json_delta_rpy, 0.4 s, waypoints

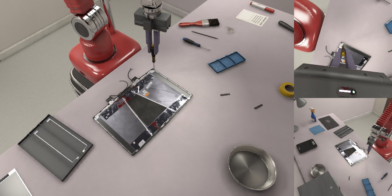R 345 69 133, 1 -4 -100, 96 27 0, 17. Camera 797 -412 720, -43 39 -82, 74 67 -6

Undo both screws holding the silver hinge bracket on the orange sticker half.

{"arm": {"position": {"x": 1.5, "y": 0.7, "z": -5.0}, "rotation": {"roll": 0.6, "pitch": 0.1, "yaw": 43.5}, "grip": 0.06}}
